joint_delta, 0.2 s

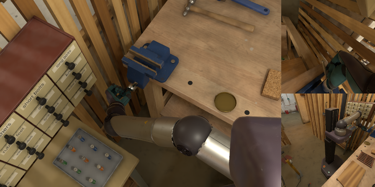R joints -90 82 9 49 -91 49 9, 188 708 9, 96 4 -26, -18 83 -53, 0, tips 21 44 80, 17 47 124, 6 44 75, -10 40 67, -22 39 60. Torso joints 778. Camera -142 265 1098, 28 32 -91, 55 -82 -12

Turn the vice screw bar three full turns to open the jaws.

R488435464663448488633500t500501500i499503501m500500501r500500500l500500500
